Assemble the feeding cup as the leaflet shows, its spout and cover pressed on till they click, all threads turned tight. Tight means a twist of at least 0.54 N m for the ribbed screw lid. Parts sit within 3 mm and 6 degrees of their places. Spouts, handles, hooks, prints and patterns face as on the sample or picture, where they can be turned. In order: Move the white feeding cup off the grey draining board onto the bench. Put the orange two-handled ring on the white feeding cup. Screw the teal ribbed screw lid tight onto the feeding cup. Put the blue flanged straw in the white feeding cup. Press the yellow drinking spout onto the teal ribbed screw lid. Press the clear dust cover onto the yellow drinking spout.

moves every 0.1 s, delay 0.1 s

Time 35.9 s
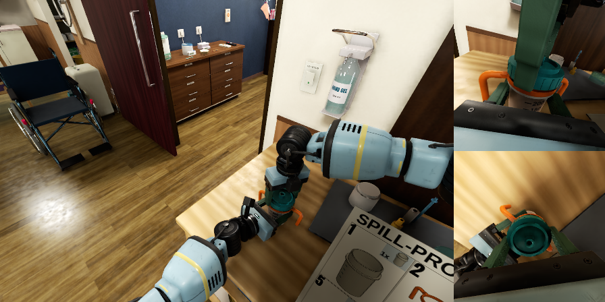C539 R542632350502600500600498508079e600558304 L546641353581511557558500418065e456611263

R499502501500558502500
R499502501501557502500
R499502501501557501500
R500502501501557501500e502502499
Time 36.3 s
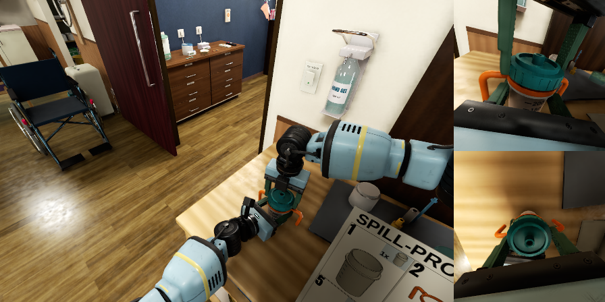C539 R542632350501600499571499430079e600560304 L545641353581511558558500419065e456612263

R500502501501557501500
R500502501501558500500
R500502501501554500500
R500502501501533500500
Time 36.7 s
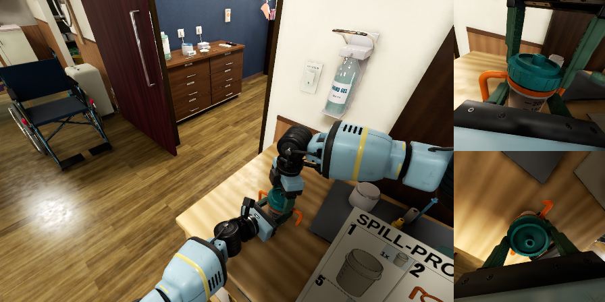C539 R542632350500600499504499400079e600560303 L545641352581511558558500419065e456612262

R501502500501512500500
hold
hold
R500500500500500500500
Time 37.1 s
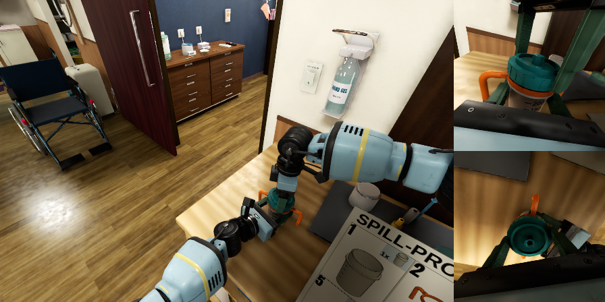C539 R542632350500600499474499403079e600561303 L545641352581511558558500418065e456612262

hold
hold
hold
R500500500500500500510
hold
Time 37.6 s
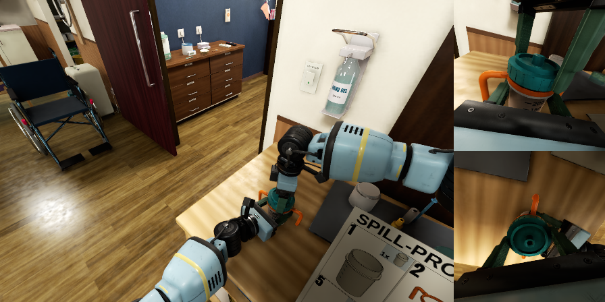C539 R542632350500600499474499404079e600561303 L545641352581511558558500419065e456612262

hold
hold
R500500500501498500500
R500500500501480500500
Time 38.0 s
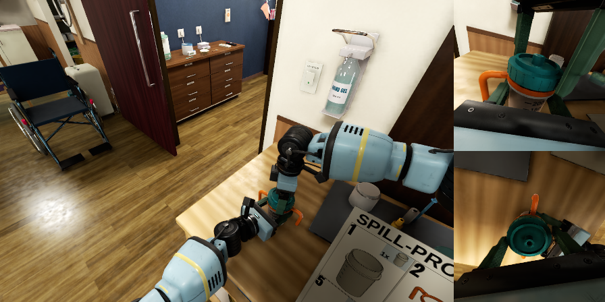C539 R542632350500600499474499403089e600561303 L545641353581511558558499419065e456612262

R500501500501457500500
R500501500501445500500
R500500500500442500500
R500500500500442500500e499495501
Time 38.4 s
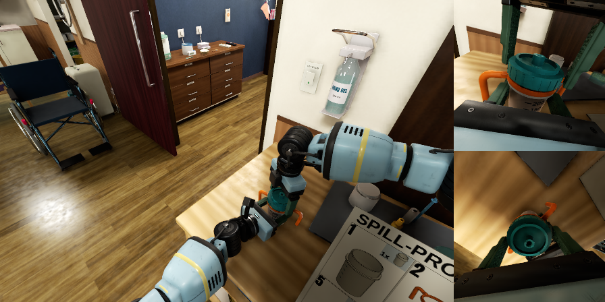C539 R542632350500600500537500407089e600561303 L545641353581511558558499419065e456612262

R500500500500442500500
R500500500501442500500
R500500500501442500500
R500500500500442500500
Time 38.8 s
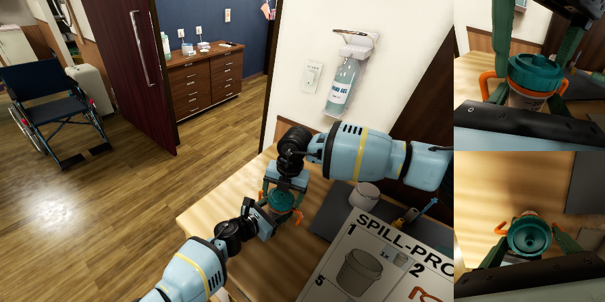C539 R542633350500600500598500480089e600559303 L545641353581511558558499419065e456612262

R500500500500442500500e500495501
R500500500500442501500
R500500500500442501500
R500500500500442500500
